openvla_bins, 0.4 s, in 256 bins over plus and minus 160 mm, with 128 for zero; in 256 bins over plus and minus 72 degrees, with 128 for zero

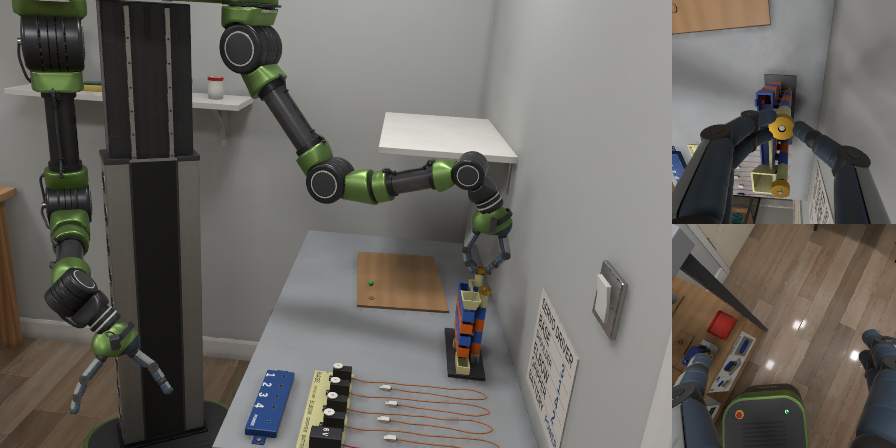R -420 346 1206, 17 98 -14, -90 9 -42, 126, tips 0 -88 137, 12 87 139, -12 87 139. L 345 101 1448, -12 93 34, 97 18 -14, 18, tips 0 17 145, 12 -16 146, -12 -18 146. Base. Camera 1556, 5 -94 -33

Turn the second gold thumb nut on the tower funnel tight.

128 128 128 128 128 128 255 128 128 128 128 128 128 128 128 128 128 128 128 128 124 127 39 128 138 131 128 121 130 128 119 131 128 128 128
